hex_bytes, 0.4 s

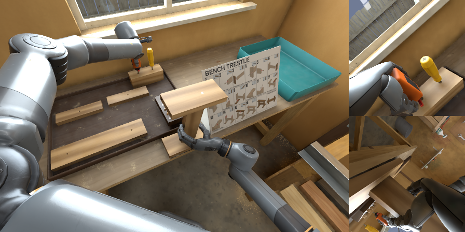R 64 540 344, -43 -1 90, -90 1 -43, 63, tips 20 8 124, 27 88 125, 6 87 124, -16 86 121. L -207 496 736, -1 100 4, 33 4 -94, 58, tips 19 -8 123, 27 -84 125, 6 -81 125, -16 -80 121. Base. Camera 1499, 0 80 60, 100 0 0

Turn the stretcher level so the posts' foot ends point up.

8008008008008008007EE7F280180C8007F480A80080480C80F7F680B8008008008008008007468067A480580083180180080E8017FB82B800800800800
